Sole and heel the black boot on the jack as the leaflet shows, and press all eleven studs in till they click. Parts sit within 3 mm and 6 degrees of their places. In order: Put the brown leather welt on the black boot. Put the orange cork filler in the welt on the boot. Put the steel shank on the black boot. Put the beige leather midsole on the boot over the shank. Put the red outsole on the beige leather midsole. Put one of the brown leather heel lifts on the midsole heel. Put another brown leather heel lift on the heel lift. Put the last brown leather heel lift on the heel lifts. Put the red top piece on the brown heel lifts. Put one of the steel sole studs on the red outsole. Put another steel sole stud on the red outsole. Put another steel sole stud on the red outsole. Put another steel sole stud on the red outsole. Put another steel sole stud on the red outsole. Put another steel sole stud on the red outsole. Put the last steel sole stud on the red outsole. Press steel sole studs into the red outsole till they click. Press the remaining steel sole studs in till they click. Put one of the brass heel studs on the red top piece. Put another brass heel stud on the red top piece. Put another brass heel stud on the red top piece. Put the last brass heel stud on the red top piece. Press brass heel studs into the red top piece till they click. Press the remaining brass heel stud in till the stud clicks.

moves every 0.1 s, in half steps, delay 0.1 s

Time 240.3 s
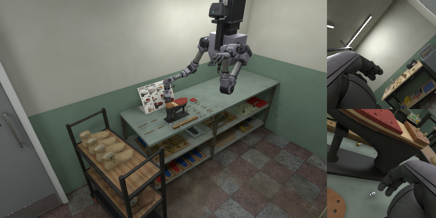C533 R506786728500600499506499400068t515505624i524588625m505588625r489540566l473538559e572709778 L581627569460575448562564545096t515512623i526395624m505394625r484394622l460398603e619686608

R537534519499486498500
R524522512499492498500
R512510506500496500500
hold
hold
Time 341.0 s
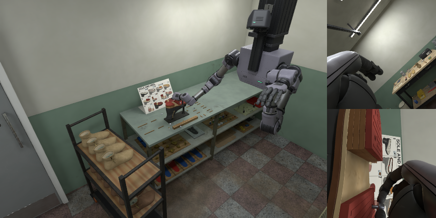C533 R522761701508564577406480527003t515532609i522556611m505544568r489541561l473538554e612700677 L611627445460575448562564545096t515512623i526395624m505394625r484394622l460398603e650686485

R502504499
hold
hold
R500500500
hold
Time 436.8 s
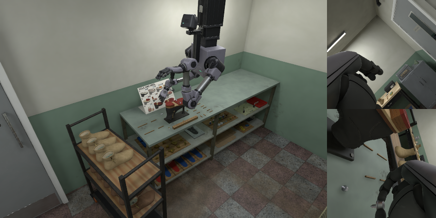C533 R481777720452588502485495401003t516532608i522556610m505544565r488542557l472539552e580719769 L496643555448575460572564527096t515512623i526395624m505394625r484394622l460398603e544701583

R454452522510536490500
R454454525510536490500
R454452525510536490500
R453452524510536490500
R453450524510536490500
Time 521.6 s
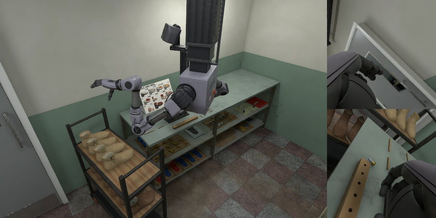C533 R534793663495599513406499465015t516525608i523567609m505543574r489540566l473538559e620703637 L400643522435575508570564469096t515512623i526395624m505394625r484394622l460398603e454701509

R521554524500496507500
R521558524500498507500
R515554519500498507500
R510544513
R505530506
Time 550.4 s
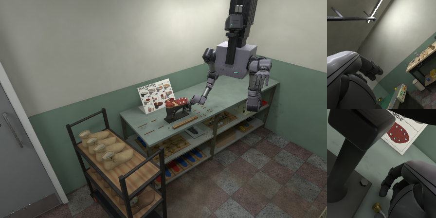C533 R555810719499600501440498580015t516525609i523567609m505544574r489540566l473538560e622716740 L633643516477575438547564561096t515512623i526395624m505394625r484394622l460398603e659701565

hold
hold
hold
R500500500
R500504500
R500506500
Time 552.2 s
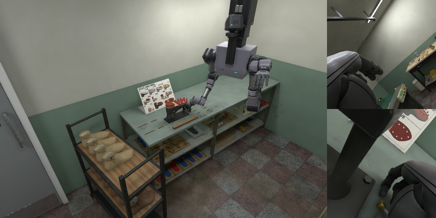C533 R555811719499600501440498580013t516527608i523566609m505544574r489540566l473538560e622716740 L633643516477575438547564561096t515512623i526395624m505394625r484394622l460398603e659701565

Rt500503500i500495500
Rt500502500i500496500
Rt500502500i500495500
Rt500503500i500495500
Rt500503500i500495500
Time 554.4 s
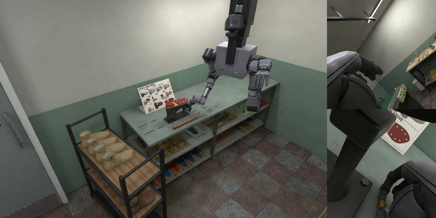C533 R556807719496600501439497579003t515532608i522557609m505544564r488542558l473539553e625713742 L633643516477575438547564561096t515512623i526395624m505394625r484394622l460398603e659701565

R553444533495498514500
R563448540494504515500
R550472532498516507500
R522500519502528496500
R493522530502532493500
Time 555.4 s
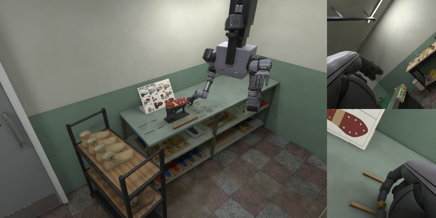C533 R562806749485599498457495590003t515532608i522557609m505544564r488542558l473539553e623699759 L633643516477575438547564561096t515512623i526395624m505394625r484394622l460398603e659701565

R497492545504512509500
R514474482509524498500
R528482471505526486500
R534502502500518477500
R528524527497508477500
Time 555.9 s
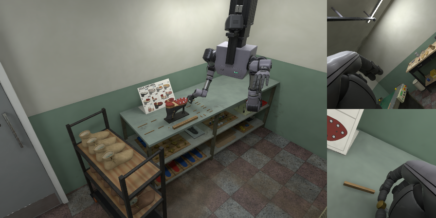C533 R566804754489599503470494595003t515532608i522557609m505544564r488542558l473539553e623698760 L633642516477575438547564561096t515512623i526395624m505394625r484394622l460398603e659701565

R518538527495502484500
R510536513496500491500
R505526506
R503514500
hold
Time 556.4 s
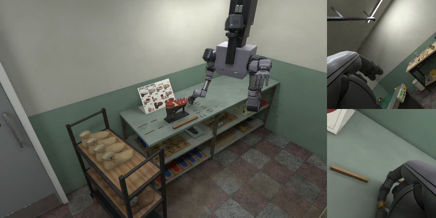C533 R568811757497600501471499596003t515532608i522557609m505544564r488542558l473539553e621700759 L633643516477575438547564561096t515512623i526395624m505394625r484394622l460398603e659701565

hold
hold
R500502500
R498506501
hold
R500502500
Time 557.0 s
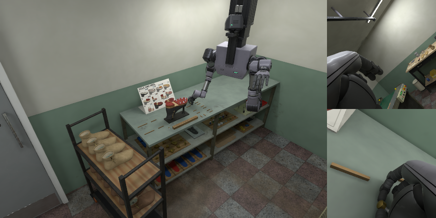C533 R568812757497600501471498596003t515532608i522557609m505544564r488542558l473539553e621701759 L633643516477575438547564561096t515512623i526395624m505394625r484394622l460398603e659701565

R500500500
hold
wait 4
Rt501502499i500498499
Rt501500500i500499500
Rt500499500i500501500
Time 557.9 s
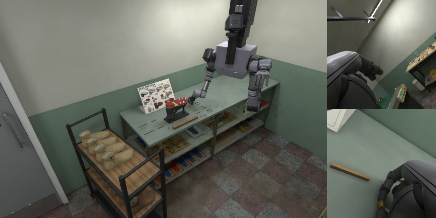C533 R568812757497600501471498596004t515532608i522557609m505544564r488542558l473539553e621701759 L633643516477575438547564561096t515512623i526395624m505394625r484394622l460398603e659701565

Rt500499500
Rt500499500i500501500
Rt500498500i500502500
Rt500494501i501506500m500500501
Rt500491501i501509500m500499505r500499504l500499503
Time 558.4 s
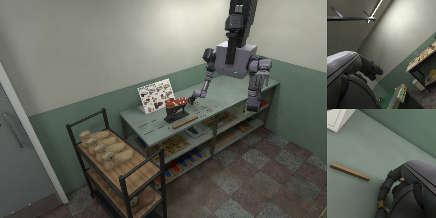C533 R568812757497600501471498596008t515529608i522560609m505544565r488542558l473539553e621701759 L633643516477575438547564561096t515512623i526395624m505394625r484394622l460398603e659701565

Rt500492502m500500506r500499505l500499505
Rt500494501m500500506r500499506
Rm500500505r500499505l500500504
hold
R502498499m500500502
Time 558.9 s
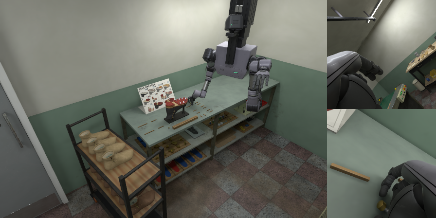C533 R568811757497600501471499596018t515522608i523568609m505543573r489540565l473538559e621700759 L633643516477575438547564561096t515512623i526395624m505394625r484394622l460398603e659701565

R502492499t500499500m500500501l500500501
R502482499503500498500t500501500
R501470502506500491500t500504500
R503466500509500483500
R507472502515500471500
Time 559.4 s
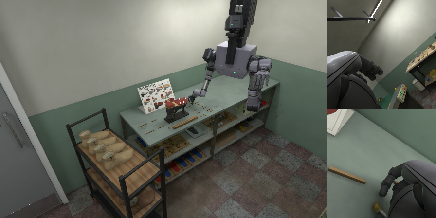C533 R569807757502600503471497596017t515523609i523568609m505543574r489540566l473538560e620699761 L633643516477575438547564561096t515512623i526395624m505394625r484394622l460398603e659701565

R508482501519500465500
R507486500519500468500
R506490501513500475500
R504494499509500483500
R503496500507500490500
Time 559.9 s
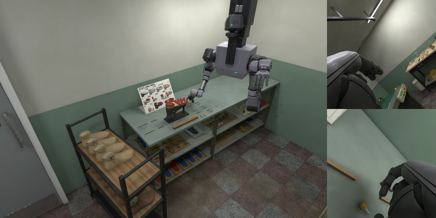C533 R572802758527595517469491595016t515525609i523568609m505543574r489540566l473538560e614701760 L633643516477575438547564561096t515512623i526395624m505394625r484394622l460398603e659701565

hold
hold
hold
R497498500494494492500
R494496499488488481500
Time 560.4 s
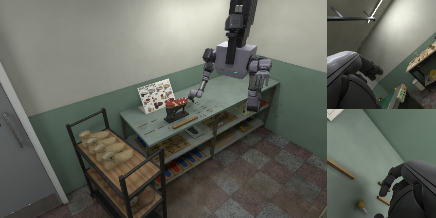C533 R572802758529594519469491595016t515525609i523568609m505543574r489540566l473538560e614702760 L633643516477575438547564561096t515512623i526395624m505394625r484394622l460398603e659701565

R490492500483480471500
R487492500478476461500
R487492500473472455500
R486490498471470449500
R486490495470468447500
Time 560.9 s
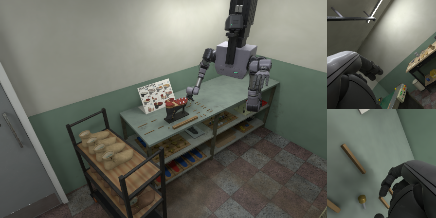C533 R571800758558581510451525584016t515525609i523568609m505543574r489540566l473538560e599694768 L633643516477575438547564561096t515512623i526395624m505394625r484394622l460398603e659701565

R486492495469466446500
R485492497467466447500
R486492495468466449500
R486494495465466451500
R488496491460464455500
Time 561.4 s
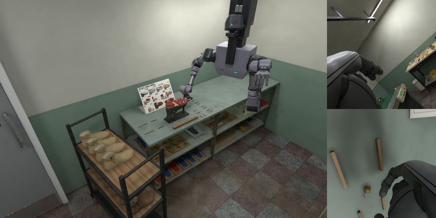C533 R569797757584553513450564558016t515525609i523568609m505543574r489540566l473538560e584690769 L633643516477575438547564561096t515512623i526395624m505394625r484394622l460398603e659701565

R490496493457464463500
R490498493450462468500
R491498494447464473500
R490500493445466477500
R491500494443466481500
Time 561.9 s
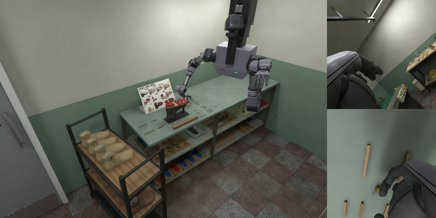C533 R566795755591533525465593504016t515525609i523568609m505543574r489540566l473538560e573689767 L633643516477575438547564561096t515512623i526395624m505394625r484394622l460398603e659701565

R491502494441466482500
R491500494441466485500
R492502493442466489500
R492504493441464495500
R492506493441464502500
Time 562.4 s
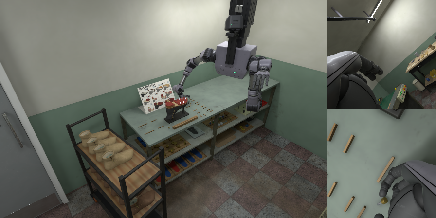C533 R564796754587537534482586453016t515525609i523568609m505543574r489540566l473538560e569690765 L633643516477575438547564561096t515512623i526395624m505394625r484394622l460398603e659701565

R492506496441464512500
R493508498443466521500
R496510498445468524500
R496510498445470527500
R497512500446472528500
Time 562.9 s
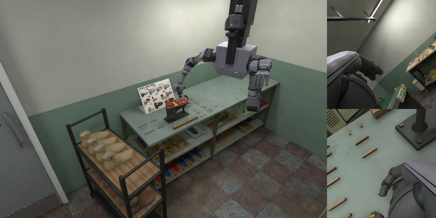C533 R562799753568565533494550414016t515525609i523568609m505543574r489540566l473538560e566686766 L633643516477575438547564561096t515512623i526395624m505394625r484394622l460398603e659701565

R497512500449472529500
R497510500455476524500
R497508500465480519500
R497506500475486514500
R500506500484492509500
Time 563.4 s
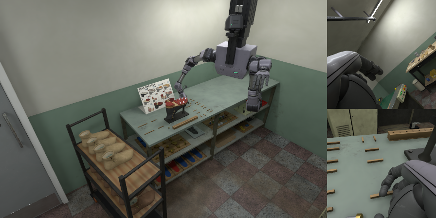C533 R560803752546588514507512401016t515525609i523568609m505543574r489540566l473538560e566686766 L633643516477575438547564561096t515512623i526395624m505394625r484394622l460398603e659701565

R500504500491496504500
hold
hold
R512504509
R525510516500502500500
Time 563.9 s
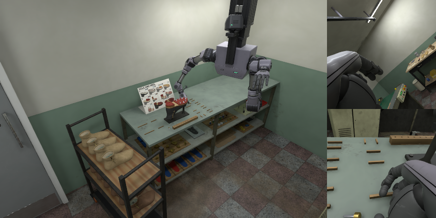C533 R560803752544589511509508401016t515525609i523568609m505543574r489540566l473538560e567687766 L633643516477575438547564561096t515512623i526395624m505394625r484394622l460398603e659701565

R535518519
R533524517
R524526515
R514524509
R507518502
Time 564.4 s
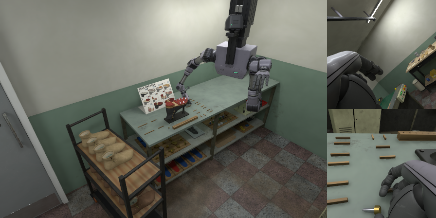C533 R567808756544589510508508401016t515525609i523568609m505543574r489540566l473538560e572691765 L633643516477575438547564561096t515512623i526395624m505394625r484394622l460398603e659701565

R503514500
hold
R501502502
hold
hold
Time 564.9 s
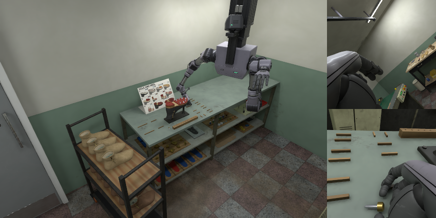C533 R568811756544589511508508401016t515525609i523568609m505543574r489540566l473538560e573695763 L633643516477575438547564561096t515512623i526395624m505394625r484394622l460398603e659701565

hold
R500502500
R500506500501502502500
R500508500
R500506500
R500500500t500499500
Rt500502499i500497499m500500499r500500499l500500499
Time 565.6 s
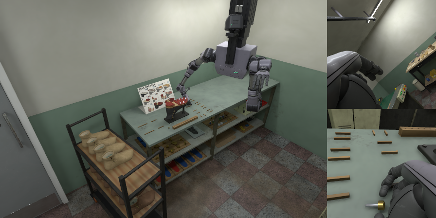C533 R568812757543589511507508401015t516525608i523567609m505543574r489540566l473538560e574695763 L633643516477575438547564561096t515512623i526395624m505394625r484394622l460398603e659701565

Rt500505498i499494498m500500497r500500497l500500497
Rt500507498i499493498
Rm500500497r500500497
Rt501504500m500500497r500500497l500500498
Rt500496502i500502503m500500503r500500503l500500503
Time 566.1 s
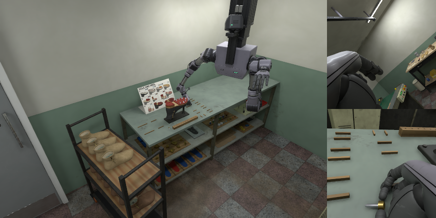C533 R568812757543589511507508401006t516531606i522561607m505543571r489540563l473538557e574695763 L633643516477575438547564561096t515512623i526395624m505394625r484394622l460398603e659701565

Rt500499502i500499503
Rt499502502i500498502
Ri500495500
Rt500505500i500495500
Rt500499500i500499500
